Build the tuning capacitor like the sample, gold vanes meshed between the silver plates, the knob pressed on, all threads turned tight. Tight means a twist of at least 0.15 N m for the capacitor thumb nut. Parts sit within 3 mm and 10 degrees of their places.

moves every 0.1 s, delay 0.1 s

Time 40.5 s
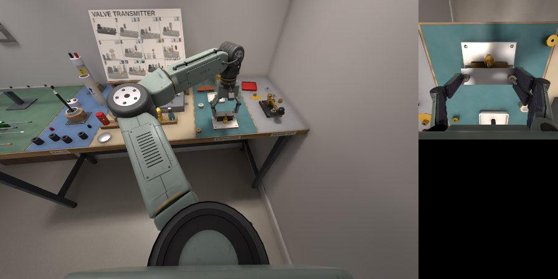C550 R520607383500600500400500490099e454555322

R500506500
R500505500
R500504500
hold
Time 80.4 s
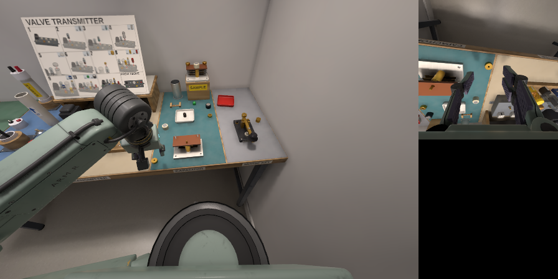C550 R451600317482595525404489473050e415560227

R500502500
hold
hold
hold
R497506504495500496488e499497508
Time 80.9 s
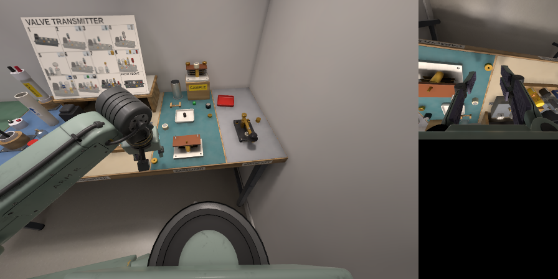C550 R451600317482595525405489472050e415561227

R495512508489500492500
R493517511485500489500
R493519511484500489500
R494519508488500492500
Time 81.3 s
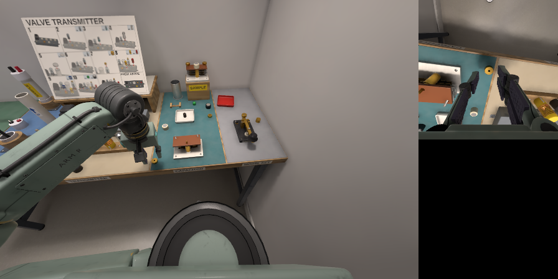C550 R449607321496600506404498473038e413562237

R497518504494500496500
R499516501
R500513500500500500500
R500509500
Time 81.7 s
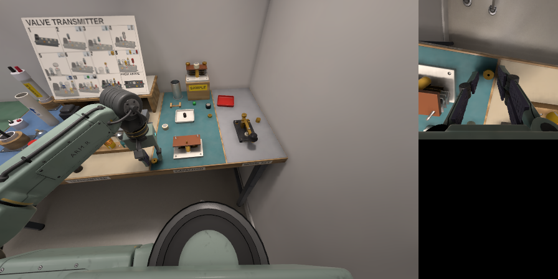C550 R448614322500600500404500473038e412565240

R500505500
R500502500
R500501500
hold
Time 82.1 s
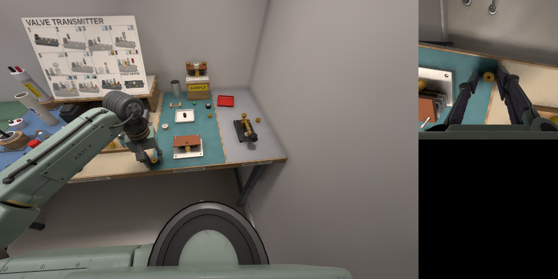C550 R448616322500600500404500473038e412566240

hold
R500500500500500500462
hold
hold
hold
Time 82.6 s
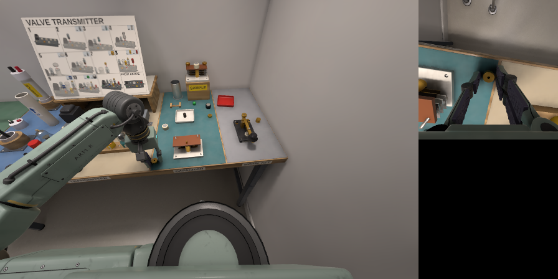C550 R448616322500600500404500473025e412566240

hold
hold
hold
hold
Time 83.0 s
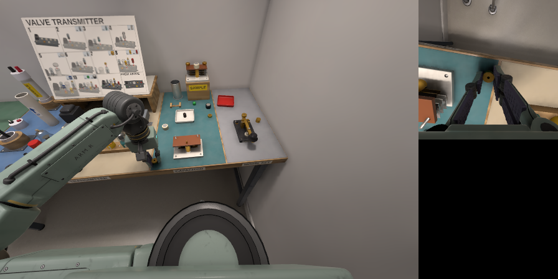C550 R448616322500600500404500473021e412566240

hold
hold
R500491500e501492499
R500481500500498500500
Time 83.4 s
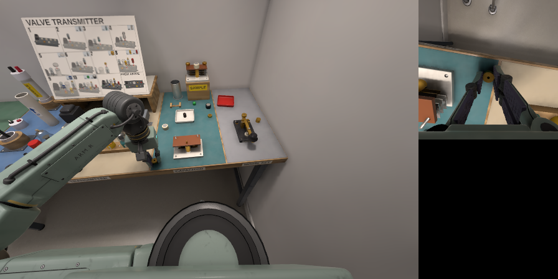C550 R448614322500600500404500473021e412565240

R500475500501487501500
R501475502503475502500
R504474504507466502500e506475493
R507473507511461503500e508471491
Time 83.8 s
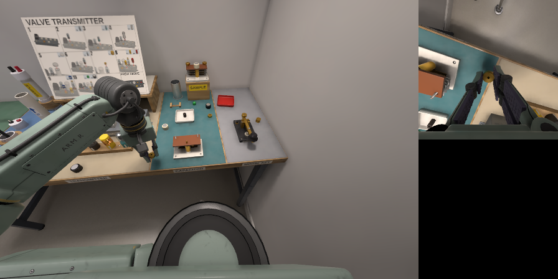C550 R449603323497600505417500444021e414556239

R510475511513459502500e509471494
R513479515512458500500
R517484517508459495500e505481515
R520488519504459492500e501491527
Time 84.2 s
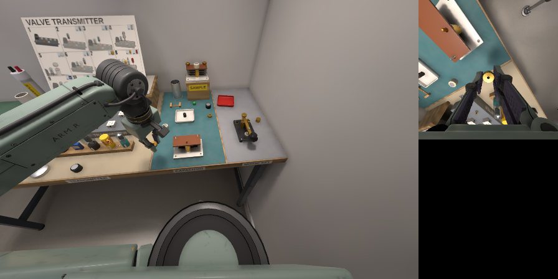C550 R454594329490598516463511408021e417545240

R521493520499458490500e500496538
R521496519494459490500e501499543
R521498519492459491500
R520501518493462493500
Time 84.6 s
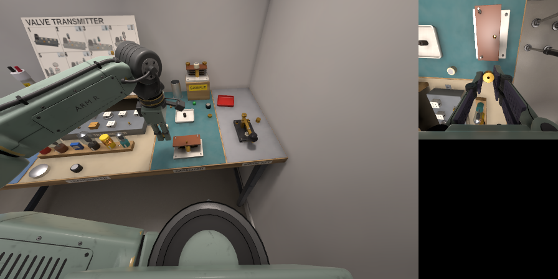C550 R463592337497600505525506403021e418543258

R515504513496470496500
R509508508498479498500e503500515
R503508503499490499500e497511509
R501507501500496499500e495514506
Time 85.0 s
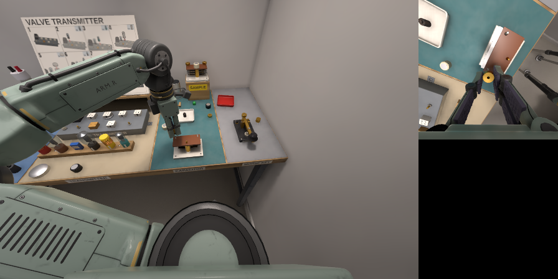C550 R468594341500600500554500416021e419542265

Re497508502
R500501500
hold
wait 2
R500501500
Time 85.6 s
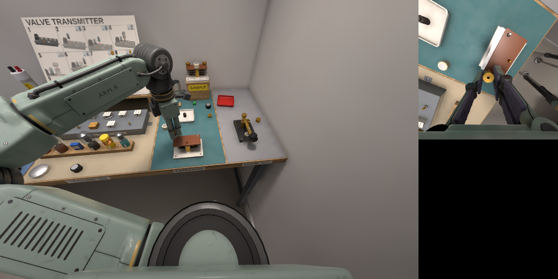C550 R468596341500600500555500416021e419544265

R500503500
R500504501
R500505500
R500506500
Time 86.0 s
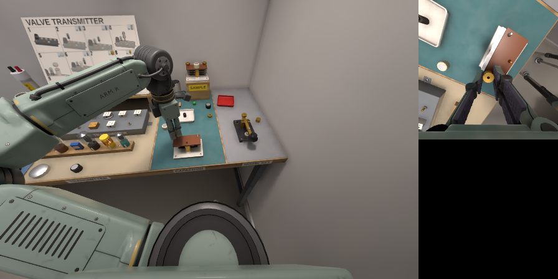C550 R468597341500600500555500416021e418545266

R500506500
R500505500
R500505500
R500504500
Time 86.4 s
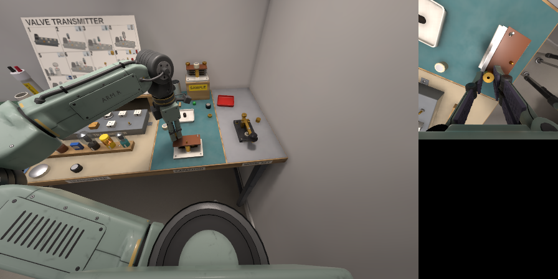C550 R468600341500600500555500416021e418546266

hold
hold
R500501500500511501500
R500501500500524501500
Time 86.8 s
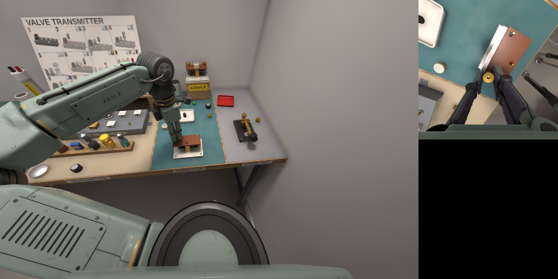C550 R468600341500600500550500413021e418547266

R500501500500539500500
R499501500500549500500e495519505
R499501499500555500500
R499501499500556500500e497516504
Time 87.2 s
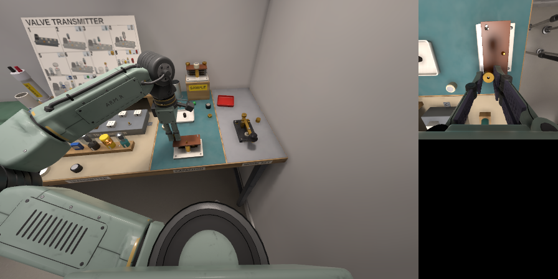C550 R468600341500600500486500401021e416554269

R500501499500556500500e500503501
R500501500500555500500e500502501
R499501500500556500500e501496499
R499501499500555500500e500501500
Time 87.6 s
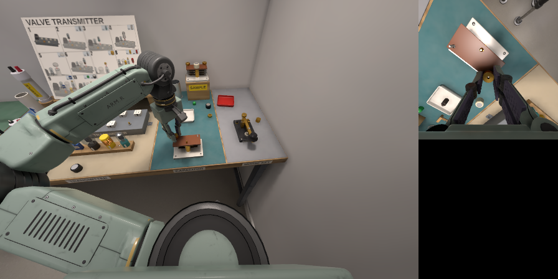C550 R468600341500600500419500442021e416555269

R499501499500556501500e500499499
R499501500500556501500e500501500
R499501500500555500500e499503500
R499501500500555500500e500499499
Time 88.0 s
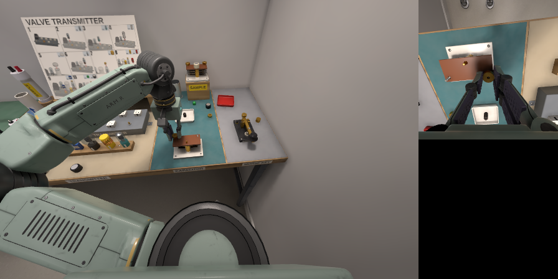C550 R468600341500600500402500520021e416556269

R499501500500554501500e499502500
R499501500500554500500e500499499
R499501500500555500500e500501500
R499501500501555500500e500499498
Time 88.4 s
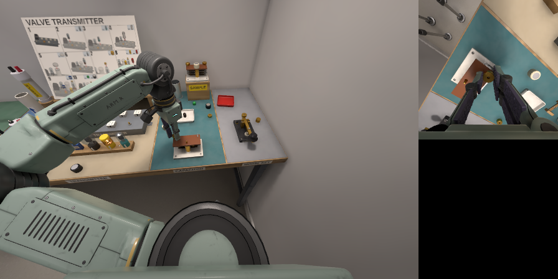C550 R468600341500600500447500585021e416556269

R499501500500555500500e500499499
R499501500500555501500e499503501
R499501500501556501500e500500499
R499501500500555500500e500499499
